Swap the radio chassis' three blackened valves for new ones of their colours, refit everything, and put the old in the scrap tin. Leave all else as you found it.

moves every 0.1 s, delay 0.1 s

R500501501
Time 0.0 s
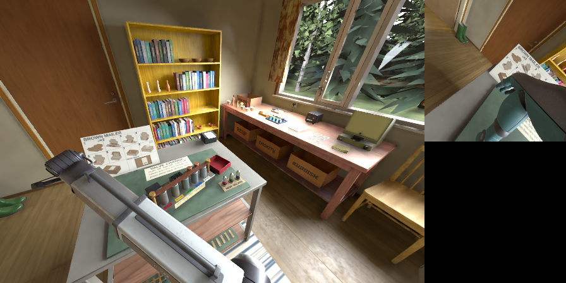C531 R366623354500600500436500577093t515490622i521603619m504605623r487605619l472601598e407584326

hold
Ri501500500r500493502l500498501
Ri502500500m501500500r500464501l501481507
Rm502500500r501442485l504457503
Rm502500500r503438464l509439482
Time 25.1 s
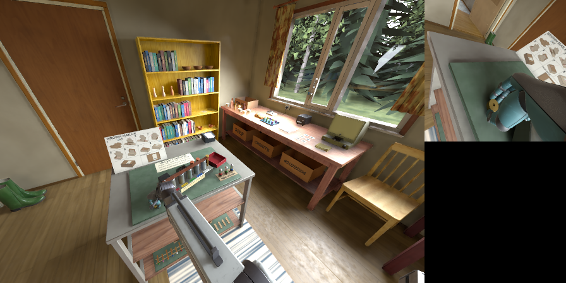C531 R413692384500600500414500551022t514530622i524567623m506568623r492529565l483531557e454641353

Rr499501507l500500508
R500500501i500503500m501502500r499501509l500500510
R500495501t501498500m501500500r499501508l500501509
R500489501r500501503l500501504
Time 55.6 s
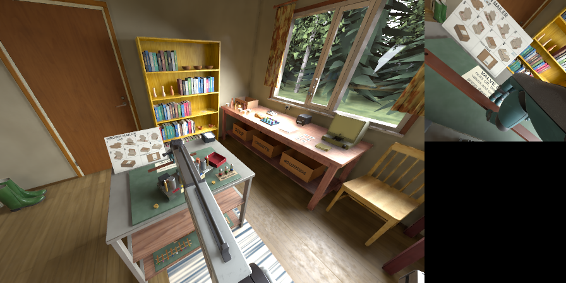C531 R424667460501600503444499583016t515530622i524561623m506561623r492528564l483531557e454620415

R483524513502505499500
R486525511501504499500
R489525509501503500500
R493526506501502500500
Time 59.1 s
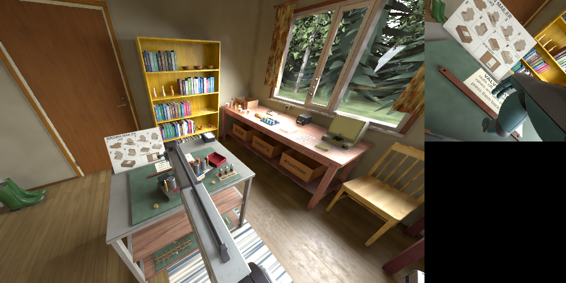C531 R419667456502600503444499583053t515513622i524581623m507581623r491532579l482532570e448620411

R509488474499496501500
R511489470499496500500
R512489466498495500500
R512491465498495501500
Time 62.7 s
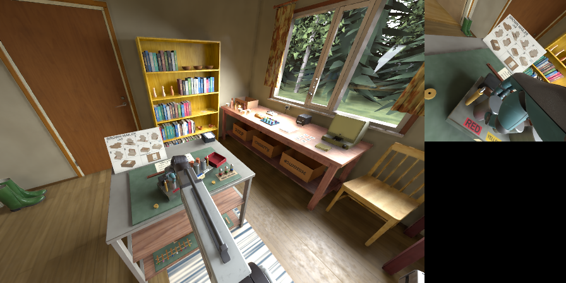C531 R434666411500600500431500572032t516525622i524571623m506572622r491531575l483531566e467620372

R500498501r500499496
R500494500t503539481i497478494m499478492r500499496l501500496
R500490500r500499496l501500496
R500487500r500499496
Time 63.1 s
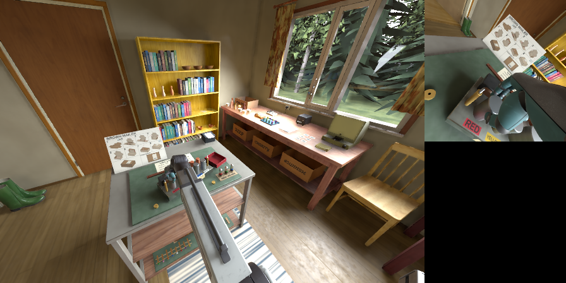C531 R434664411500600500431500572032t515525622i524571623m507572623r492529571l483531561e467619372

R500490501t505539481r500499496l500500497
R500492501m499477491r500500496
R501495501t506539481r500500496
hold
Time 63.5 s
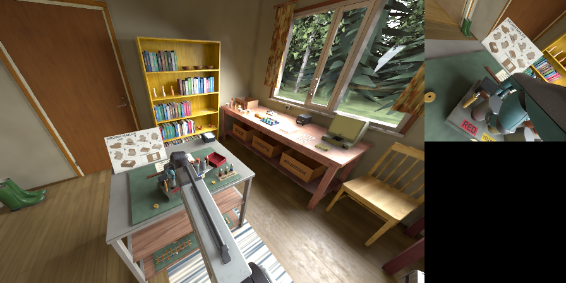C531 R434659411500600500431500572032t514525622i524571623m507572623r492529567l483531557e467614372

Rr500500497
R500502501
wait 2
R500496501t506534485i498481495m499481493r500500497
R500488501t505530488i498484496m499483494
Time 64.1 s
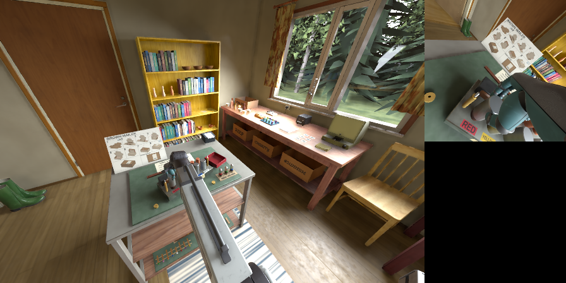C531 R434659411500600500431500572032t514525622i524571623m507572623r492528565l483531557e467614372

R500478501t504527490i498485497m499484495
R500469501t503525491i498487497m499485495
R497467500t503524492m499486496
R494471498t503522492i498488498m500487496
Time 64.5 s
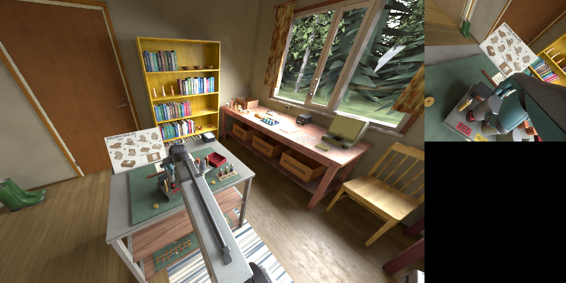C531 R434647411500600500431500572032t515525622i524571623m506572623r492528564l483531556e467606372

R490477496
R486484495t502521493m500488496
R482490493
R478495491i499489498m500489497
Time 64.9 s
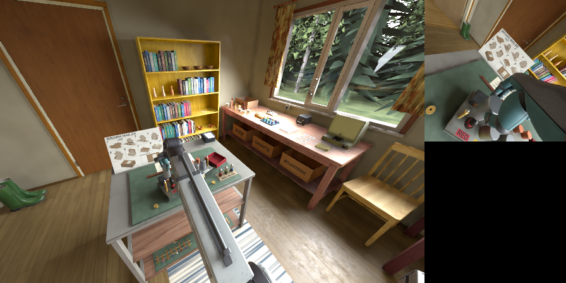C531 R428638409500600500431500572033t516524622i524571623m506572623r492528564l483531556e463597371

R477500490
R477503491t501520494
R479506491500500501500
R482510492
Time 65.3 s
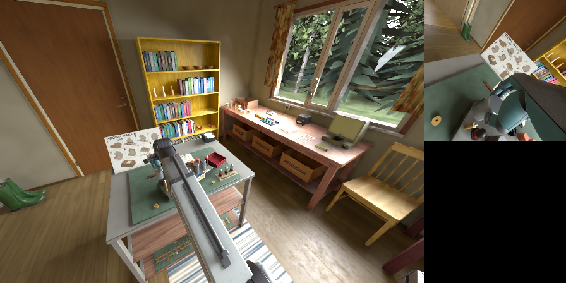C531 R419637404500600500431500572033t516524622i524571623m507572623r492528564l483531556e455596368

R484514493
R485517494
R486521494
R488525495
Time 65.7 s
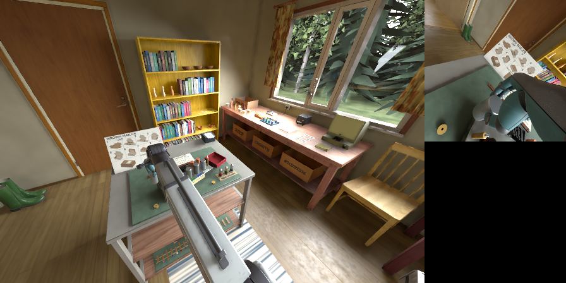C531 R411643401500600500431500572033t515524622i524571623m507572623r492528564l483531556e449600365

R490529496
R492530497
R494533498
R496536499
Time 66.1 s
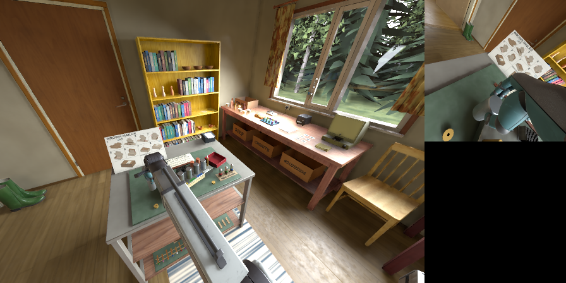C531 R407655399500600500431500572033t515524622i524571623m507572623r492528564l483531556e445610363

R497538499
R498538499
R499532500
R500525501
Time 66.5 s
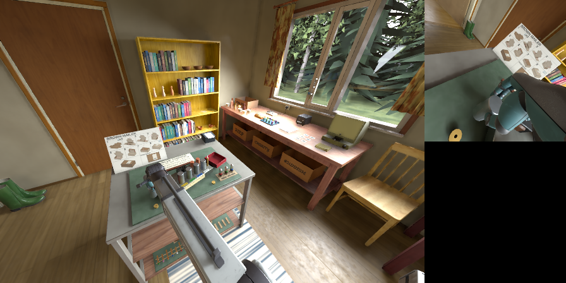C531 R406671398500600500431500572033t515524622i524571623m507572623r492528564l483531556e444623362

R501518501
R501512500
R501506500
hold
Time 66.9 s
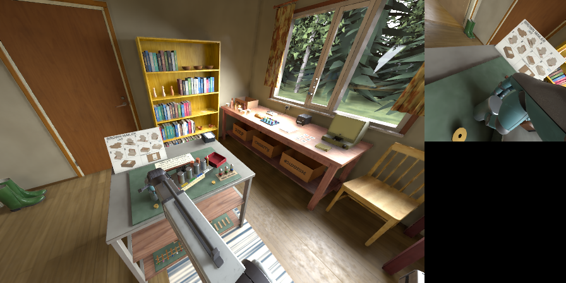C531 R406678398500600500431500572033t515524622i524571623m507572623r492528564l483531556e444629362

hold
R500502501500499500500t501515496i499492499m499492498r500500499
Rt500505499i500497500m500497499l500500501
Rt500499500i500501500m500501500r499500500l500500499
Rr499500500l501500500
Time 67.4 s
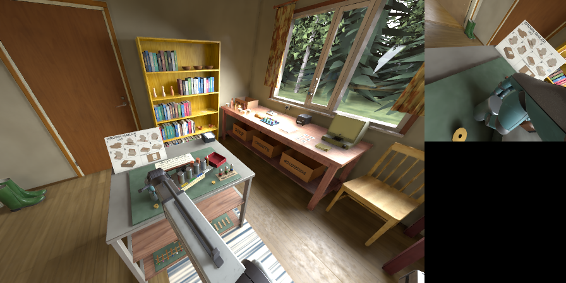C531 R405678398499600500430499572034t515523622i524571623m506572623r492528564l483531556e444630362

Ri500501500m500501500r500500499l501500500
Rt500499500i500501500m500501500r501500500l500500501
Rt500497500i500503500m500503500
Rt500493500i500506500m500507500r500500503l500500505
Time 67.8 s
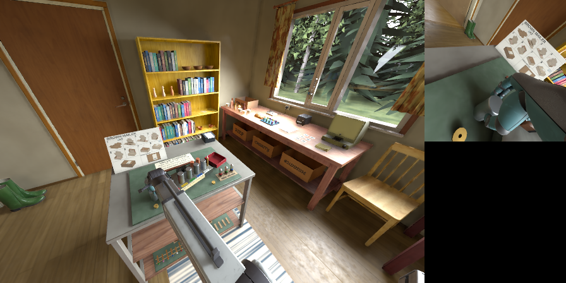C531 R405678398500600500430500572038t515521622i525573623m507575623r492528564l483530556e444630362

Rt500491500i499508500m500508500r499499505
R501500501t500494500m500505500r499502508l500501509
R501495501r499501506l500501505
R500488501t500502500m500497500r499503508l500502509
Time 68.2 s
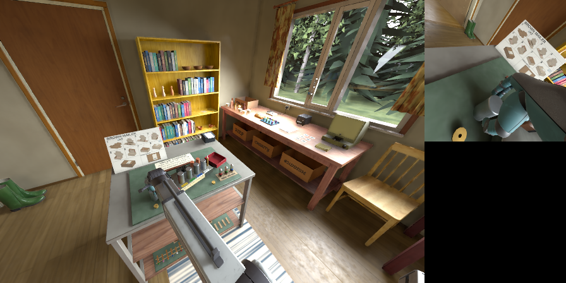C531 R406677398500600500430500572053t515513622i524581623m507582623r492529571l482531563e444629362

R501479502t500505500i500497500m500494500
R502474502i500493500
R505473503i500492500m500494500
R508475504i500499500
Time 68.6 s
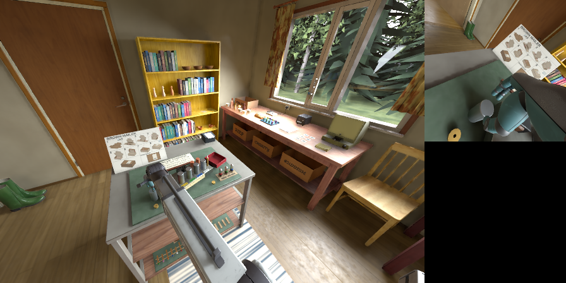C531 R406667399500600500430500572044t515517622i524577623m507577623r491531578l482532569e444622362

R511478506i500498500
R514481508t500501500
R517485509t500503500
R520487510t500504499i500497499m500498499
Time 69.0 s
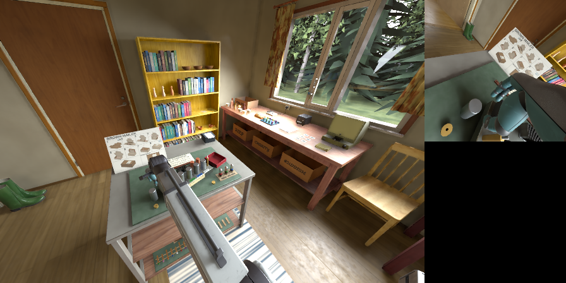C531 R411657401500600500430499571040t515519622i524574623m507573623r491531578l482532570e448614364

R525490512t500503500i500499500m500500499
R528493514
R530497515i500501500m500501500
R531501515499501499500
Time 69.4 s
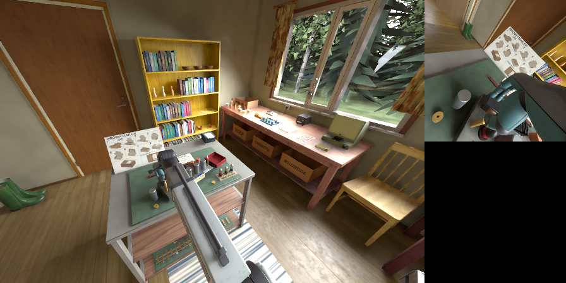C531 R422653406499600500430499571036t515522622i524573623m507573622r491531578l482532570e457609368

R527506513
R521512511
R513515507
R506515504
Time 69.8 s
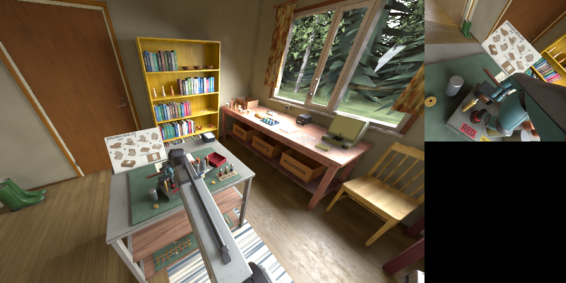C531 R433656411500600499431500572036t515522622i524573623m507573623r491531578l482532570e466611372

R502510501
hold
hold
hold
R500507501
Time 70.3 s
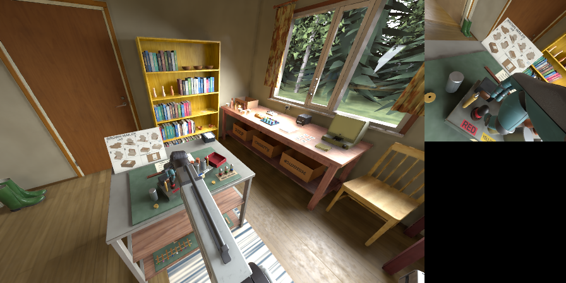C531 R434659411500600500431500572036t515522622i524573623m507573623r491531578l482532570e467614372

R500514501
R500521501
R500524501t500502500i500499500m500499500
R501520501t500506500i500496500m500496500
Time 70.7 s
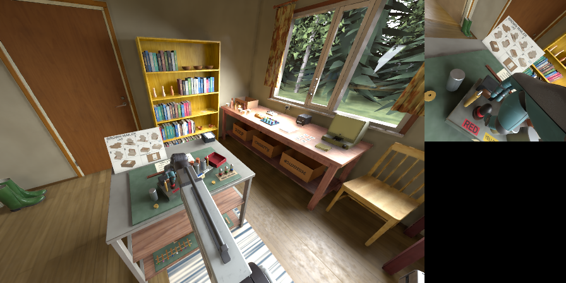C531 R434664411500600500431500572036t515522622i524573623m507573623r491531578l482532570e467618372

R501514501501500500500
R500508501t500505500i500496500m500496500
R500504500t500505500i500496500m500496500
R500503500t499504500i500496500m500496500
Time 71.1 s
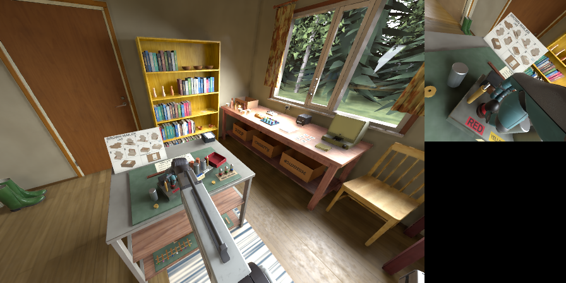C531 R434670411500600500431500572027t516527622i524569623m507570623r491531578l482532570e467623372

R500502501t499505500i500496500m500496500
Rt499500500i500496500m500496500
Ri500496499m500501500
Rt500500499i500495499m500501500
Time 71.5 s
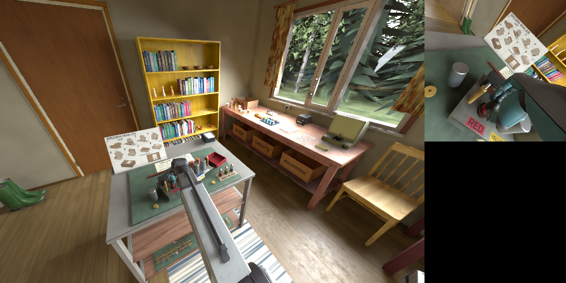C531 R434670411500600500431500572020t515530623i524565623m507566623r491531578l482532570e467623372

Rt501509497i500497499m499496498
Rt503524491i498491498m499488496r500499496l501500498
Rt503526490i498489498m499487496l501499496
Rt503527488i498487497m500487495
Rt503530486i498485496m499485494r500499496l501499496
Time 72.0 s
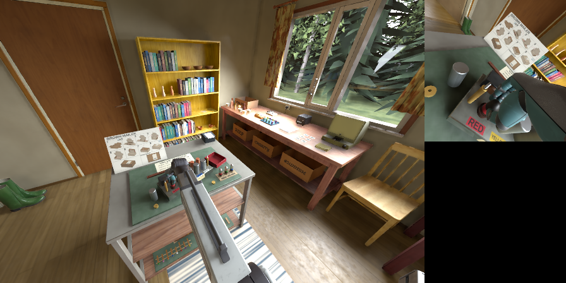C531 R434670411500600500431500572016t516532622i524562623m506564623r491531576l483532567e467623372

Rm499485493r500499496l501500496
R500501501r500499496l501500496
R500498501t504533483i497485495m500483492r500499496l501500496
R501494501r500499496l501500496
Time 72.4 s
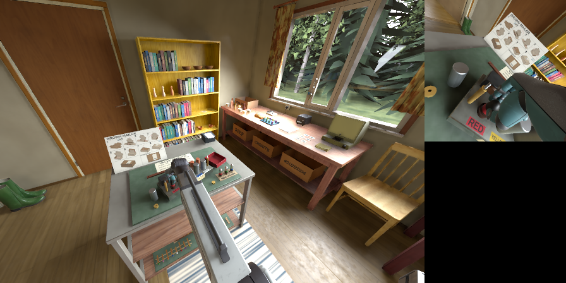C531 R434670411500600501431500572015t515532622i524561623m505564622r491530572l483531562e467623372

R501490501t505537480i497483494m500481491r500499496
R501486501t505538478i497481493m499480490r500499496l500500497
R500489501r500500496
R500492501r500500496
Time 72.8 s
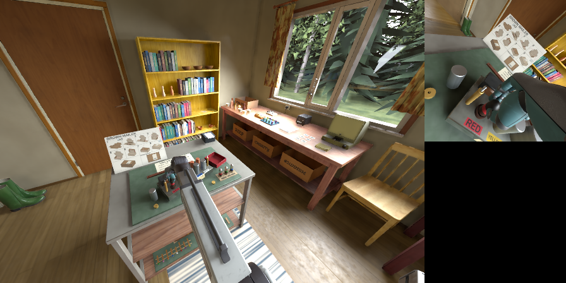C531 R434666411500600501431500572015t516533622i525561622m507564623r491528568l484531558e467620372

R500496501
hold
Rr500501497
hold
R500500500t504534481i496484494m498481491
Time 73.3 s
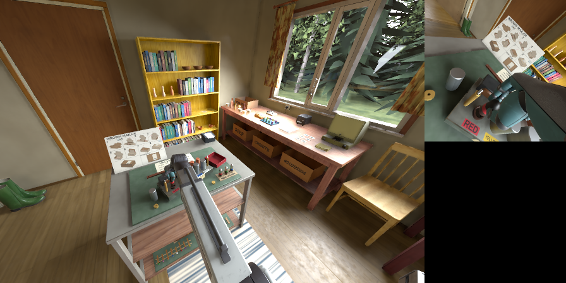C531 R434663411500600500431500572014t516533622i525561622m507564623r492529565l483531556e467618372

R500495501t503529486i496487496m499484493r500500498
R501489502t502525489i497489497m499486494
R502482503t502522490i497489497m500487494
R503478505t501520492i498489497m500488495
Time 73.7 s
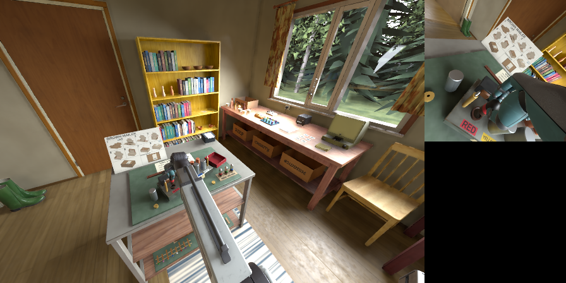C531 R434660412500600501431500572015t516533622i524562623m506565623r492529564l483531556e467615372

R505476508499501500500t501518492i498490497
R508477510499502500500t501518494i499491498m500489496
R510480513500502500500t501517493i498492498m499490496
R512483516500502500500t501517494
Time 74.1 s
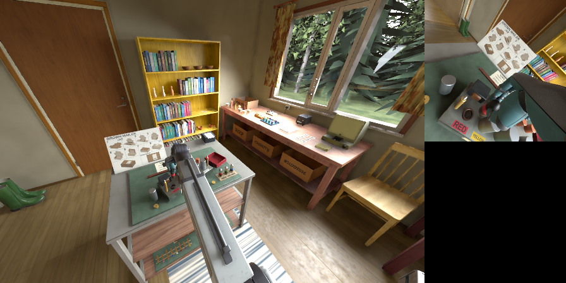C531 R437649415500600500432500573016t515532622i524562623m506564623r492529564l483531556e468607375

R513486517500503500500i498493498
R514488519500503500500t501516494m500491496
R516491521500503500500
R517494523500504500500
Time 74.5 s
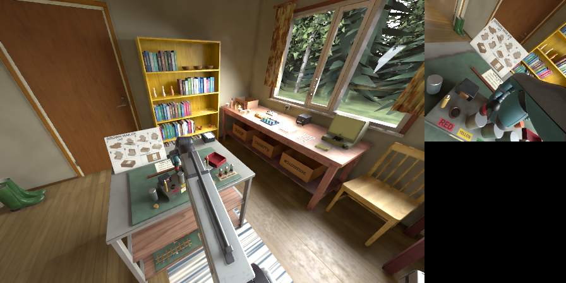C531 R442642422500600500435500576016t515532622i523562623m506564623r492529564l483531556e472600381

R519497524500504500500
R520498526500504500500
R522500529501505500500t500515494
R523502530501505500500
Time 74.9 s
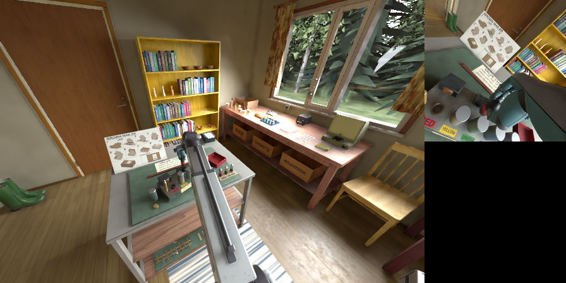C531 R451640433500600500440500580016t515532622i523562623m506565622r492529564l483531556e478598389

R525505531500505500500
R526507533500506500500
R528509536500506500500
R530510539500506500500
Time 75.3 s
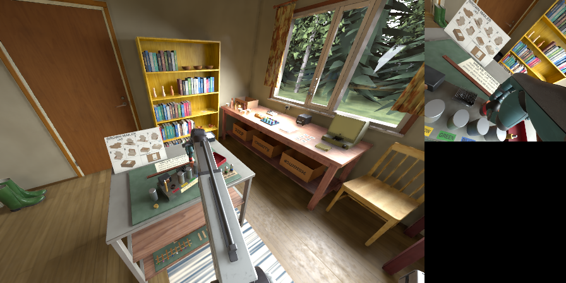C531 R462642447499600500447500584016t515532622i523562623m506564622r492529564l483531556e485599400

R532510541501507499500t500516495
R532511541501507499500
R532511541500507500500
R531511540500507500500
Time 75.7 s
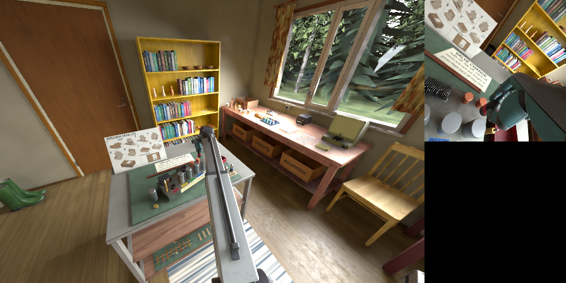C531 R476646464500600500455500589017t514532622i523562623m506565622r492529564l483531556e494602415

R529512537501506500500
R526513533501505499500
R523515529501505499500
R519517525500504500500
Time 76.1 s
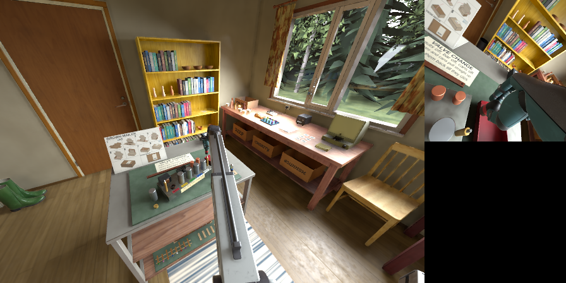C531 R488651480500600500463500593016t514532622i523562623m506565622r492529564l483531556e503606430

R516519520500503500500
R513521516
R509523512
R506524508501501500500
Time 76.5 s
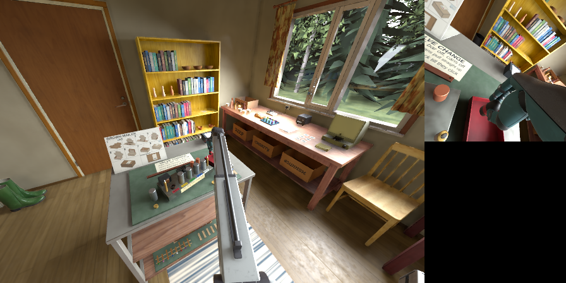C531 R495659488499600499466500594016t514532622i523562623m506565622r492529564l483531556e509612438

R504521505
R502517502
R500509501
hold
